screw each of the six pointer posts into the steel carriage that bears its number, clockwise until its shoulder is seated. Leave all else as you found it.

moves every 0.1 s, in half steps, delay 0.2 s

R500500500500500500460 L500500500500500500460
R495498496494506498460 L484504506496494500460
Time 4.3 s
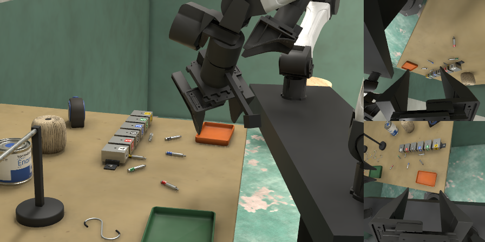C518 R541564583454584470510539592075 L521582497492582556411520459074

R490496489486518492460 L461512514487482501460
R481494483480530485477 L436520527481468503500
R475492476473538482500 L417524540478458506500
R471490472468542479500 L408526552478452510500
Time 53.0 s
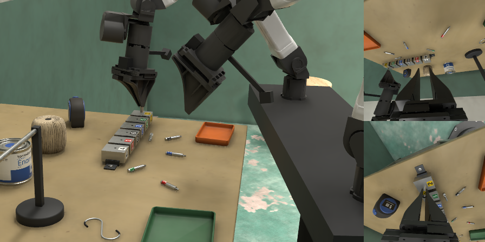C518 R480599583489599490556498417007 L507579508442579519464497407023

R503494503504626500500
R506494502505628498500
R507494503505626498500
R508494501505626498500
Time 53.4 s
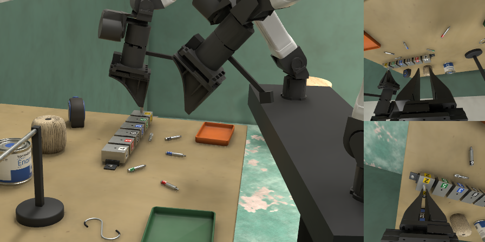C518 R480599583486599503483501402007 L507579508442579519464497407023

R506494501505626498500
R506494501505628498500
R507494494504628500500
R507492490504610500511
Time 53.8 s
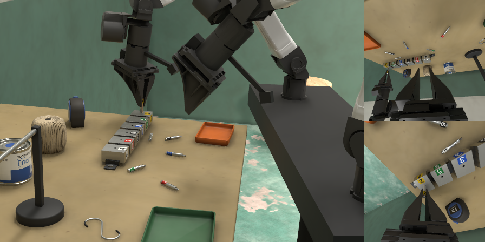C518 R480599584495599515414504450007 L507579508442579519464497407023

R502492496500530500500
R496494500497436503500
R494494493494386504500
R497494488492372503500
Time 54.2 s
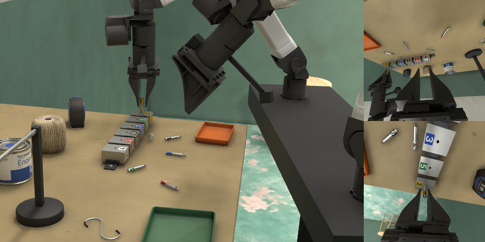C518 R481599583502598517401504484018 L507579508442579519464497407023

R501494492495372502500
R501494494495370502500
R500494496495372502500
R500494496495372502500
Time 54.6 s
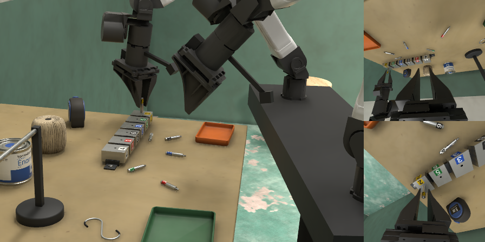C518 R480599582490599510441502419018 L507579508442579519464497407023

R502494496495372502500
R503496497494372499500
R503496497494374499500
R504496495494374499500
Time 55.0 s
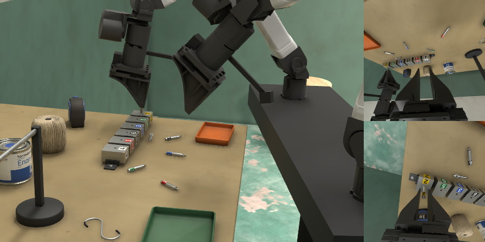C518 R481599582488599496525499403018 L507579508442579519464497407023

R502496494493374501500
R502496496493372501500
R502496496494372499500
R503494497494372499500
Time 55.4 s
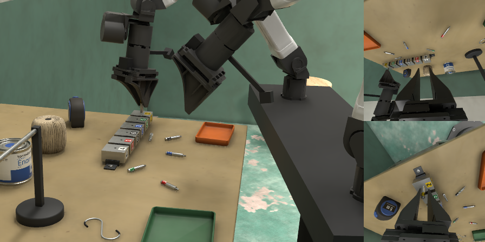C518 R481599582499599484594496467018 L507579508442579519464497407023

R501494503492374499500
R498494506494392499482
R497494497497470503500
R495494491501562503500
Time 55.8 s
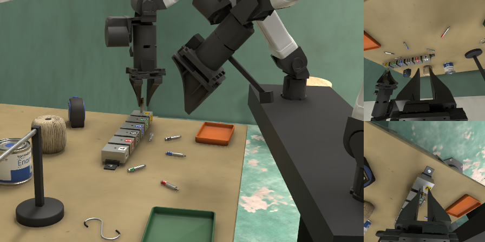C518 R482599583513598485591494540018 L507579508442579519464497407023

R498494499504616502500
R498494506506630502500
R497494503506630502500
R497494503504628502500
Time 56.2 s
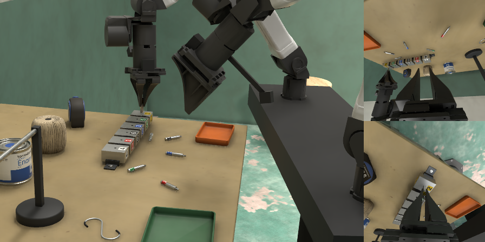C518 R481599583504598483600496502007 L507579508442579519464497407023

R497492501504626502500
R497492501504628502500
R497492503504630502500
R499492502504626502500
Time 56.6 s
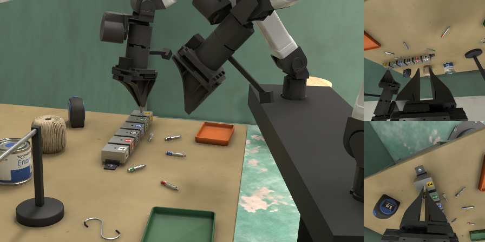C518 R480599583491599489565498424007 L507579508442579519464497407023

R501492503506626501500
R503492503506628501500
R503492503506628501500
R504492502506628501500
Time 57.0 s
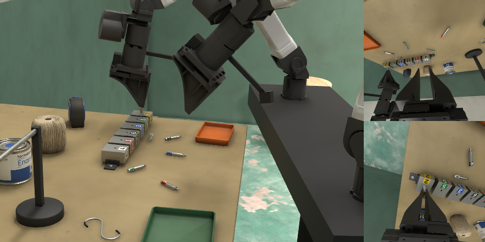C518 R480599583487599505473501404007 L507579508442579519464497407023

R503494503506626501500
R503494503506626501500
R505492498506624501500
R505492493504610500511
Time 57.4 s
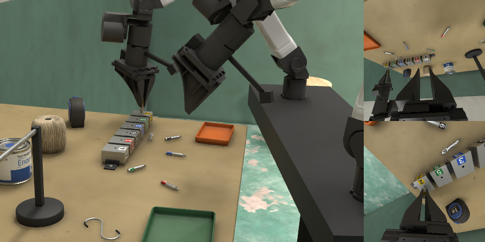C518 R480599583496599515413504450007 L507579508442579519464497407023

R500492500502530501500
R495492502498438504500
R493492495494386504500
R497492488494370504500
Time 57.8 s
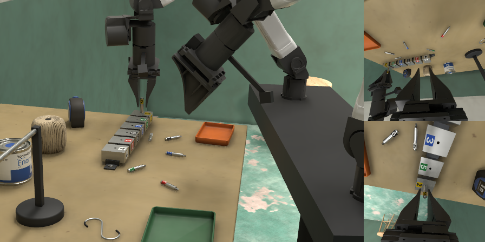C518 R481599583504598518400505493018 L507579508442579519464497407023

R500492491495370502500
R499492493495372502500
R498492495495370502500
R498494495494372504500
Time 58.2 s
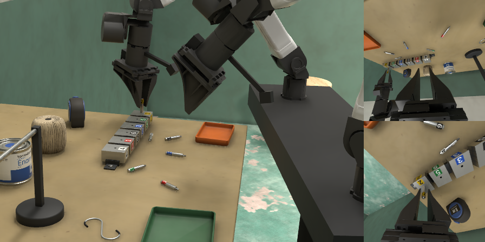C518 R481599582490599510441503420018 L507579508442579519464497407023

R500494496493372501500
R503494497494372499500
R502494496494372499500
R498494495493374501500
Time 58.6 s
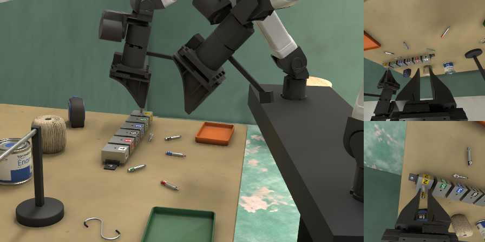C518 R481599582488599496525499403018 L507579508442579519464497407023

R498494495493374501500
R497494497491372500500
R497494497491370500500
R497494497491372500500
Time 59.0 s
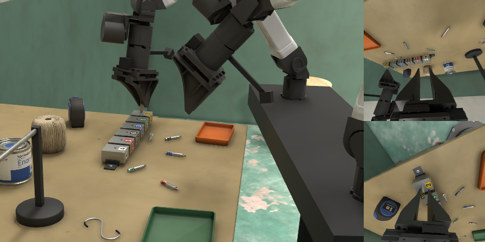C518 R482599583500599484594495466018 L507579508442579519464497407023

R497496501493374501500
R498496506493382501500
R497496503496424500500
R499496502497466501500
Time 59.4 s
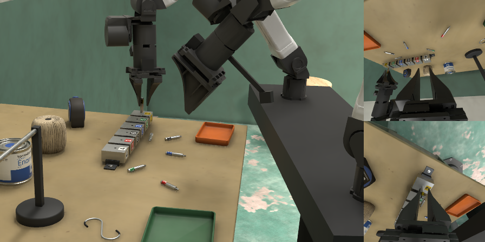C518 R481599583514598486587495549018 L507579508442579519464497407023

hold
hold
R497496497502550501482
R496496489503598503500
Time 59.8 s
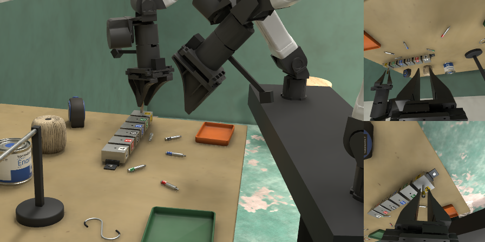C518 R481599583516598487579496561018 L507579508442579519464497407023

R491496496505624504500
R493496506506630502500
R494494504506630502500
R495494502506628502500
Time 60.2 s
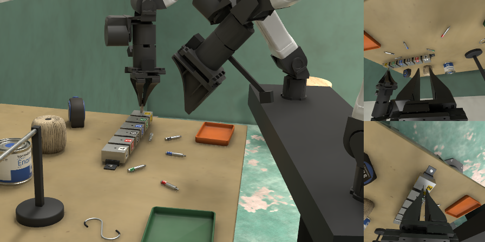C518 R481599583505598483600496502007 L507579508442579519464497407023

R497494503506626502500
R497494503506628502500
R497494503506628502500
R497494501506628502500
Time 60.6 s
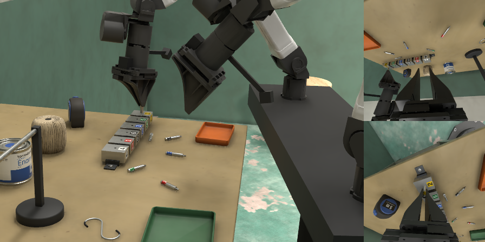C518 R480599583491599489565497424007 L507579508442579519464497407023

R501494503506626502500
R503494503506626501500
R504494502506628501500
R504494502506628501500
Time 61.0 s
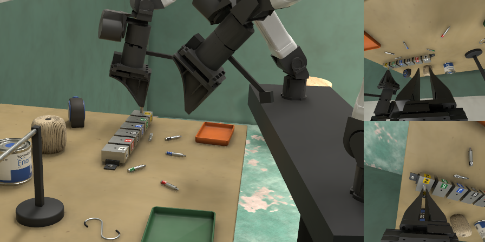C518 R480599583487599503483501401007 L507579508442579519464497407023

R503494503506626501500
R504494502506626501500
R504494495504624500500
R505494493504610500511
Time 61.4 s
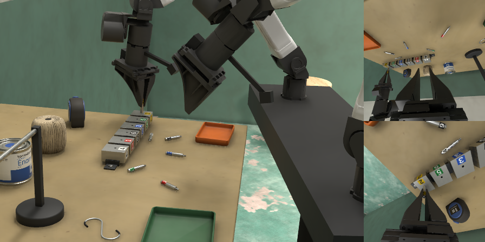C518 R480599583495599515413504450007 L507579508442579519464497407023

R498494499500528500500
R494494504497440503500
R493494495494386504500
R496496489494372504500
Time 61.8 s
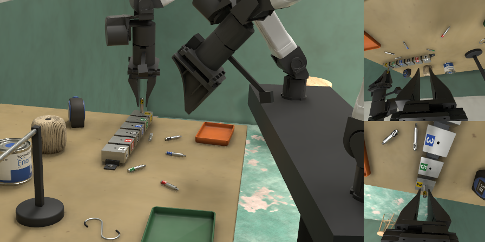C518 R481599583501598517401504484018 L507579508442579519464497407023

R501496494495372502500
R502496494496372500500
R502494494496370500500
R502494494495372502500
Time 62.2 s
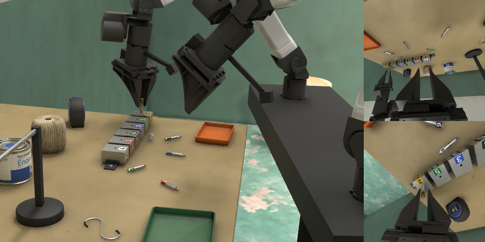C518 R480599582489599510441502419018 L507579508442579519464497407023

R502496496493372501500
R503496497494372499500
R502494496494374499500
R501494494493372501500
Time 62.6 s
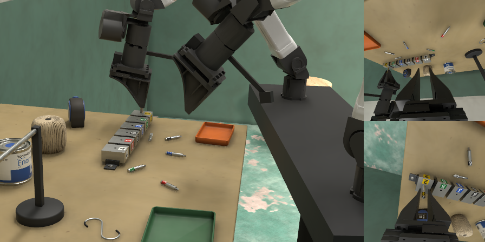C518 R481599582488599496525499403018 L507579508442579519464497407023

R498494495493372501500
R498494495493372501500
R500494496491370500500
R498494495491374500500
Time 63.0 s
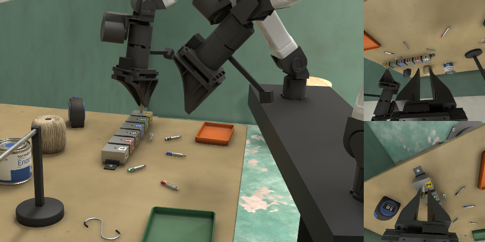C518 R481599582498599485590495456018 L507579508442579519464497407023

R496492500493374501500
R494492504495390502482
R493496495497470503500
R498496490499560502500
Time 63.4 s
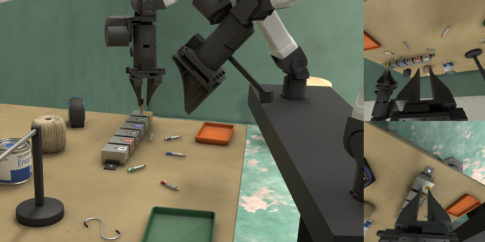C518 R482599583513598485592494539017 L507579508442579519464497407023

R496496498504614502500
R495496502506628502500
R496494500506630502500
R496494500504628502500
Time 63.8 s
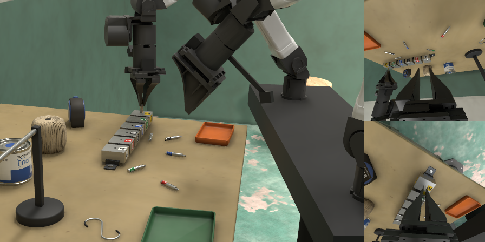C518 R481599583502599483599496490007 L507579508442579519464497407023

R496494500503626503500
R496494500503628503500
R496496500504628502500
R496496500504628502500
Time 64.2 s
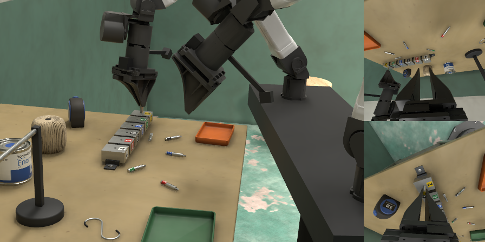C518 R480599583491599489565498424007 L507579508442579519464497407023

R499496502506628502500
R501496503506628501500
R503496503506628501500
R503496503506628501500
